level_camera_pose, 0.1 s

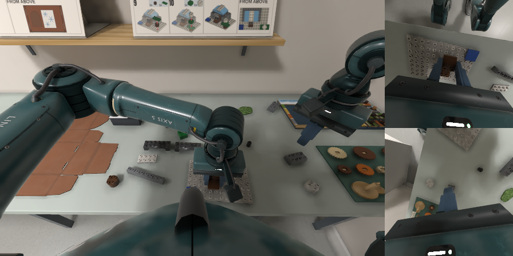R 289 297 247, 0 100 -1, -63 1 78, 0. L 60 396 182, 1 100 0, -100 1 9, 30. Base. Head 0 46. Camera 453, 0 72 70, 100 0 0
R572574312500600499437501578000 L515599296501600500400501509030 B500500500 E500500

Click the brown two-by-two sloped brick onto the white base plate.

L515601295501600500400501509000
